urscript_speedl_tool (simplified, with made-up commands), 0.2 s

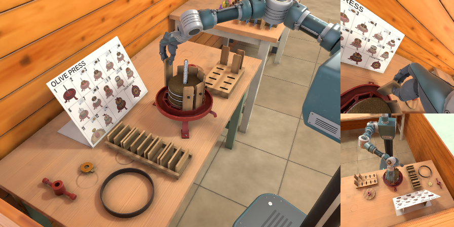R -4 608 1014, 0 100 0, -68 0 73, 6, tips 15 35 124, 24 57 125, 6 56 125, -10 43 56, -22 42 51. Base. Camera 838, 1 67 75, 100 -1 0

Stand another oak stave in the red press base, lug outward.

speedl(in_tool([0.005, -0.045, 0.010, -0.03, 0.01, -0.12]), a=5)
rq_move(255)
set_thumb([0.000, 0.000, 0.000])
set_index([0.000, 0.000, 0.000])
set_middle([0.000, 0.000, 0.000])
set_ring([0.000, 0.000, 0.000])
set_little([0.000, 0.000, 0.000])
set_base([0.000, 0.000, 0.00])
